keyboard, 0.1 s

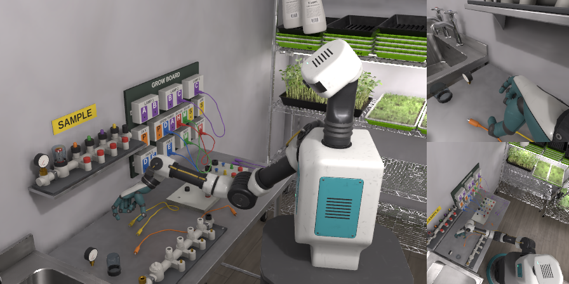R -294 882 1333, -6 86 -50, -99 1 14, 39, tips 15 10 116, 15 84 117, 6 43 74, -10 40 66, -22 39 59. Base. Camera 975, 0 40 92, 100 0 0

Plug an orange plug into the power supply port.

> f8 s2
